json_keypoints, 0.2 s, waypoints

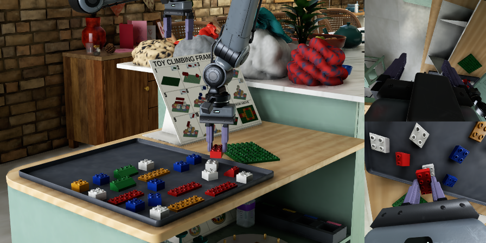R 210 -342 65, 0 0 -100, -51 86 0, 30. L 546 118 326, 0 0 -100, 0 -100 0, 94. Base. Camera -1076 -1389 540, 72 66 -24, 68 -74 0
{"right": {"points": [209.9, -342.4, 185.2, 222.8, -364.1, 65.2, 197.2, -320.6, 65.2]}, "left": {"points": [545.6, 117.8, 445.6, 545.7, 60.9, 325.6, 545.6, 174.9, 325.6]}, "base": [0.0, 0.0, 0.000]}

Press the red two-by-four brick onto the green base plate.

{"right": {"points": [254.2, -350.8, 184.2, 267.2, -366.2, 64.2, 241.3, -335.2, 64.2]}, "left": {"points": [545.8, 117.9, 445.8, 545.9, 60.9, 325.8, 545.9, 174.9, 325.8]}, "base": [0.0, -0.2, 0.000]}
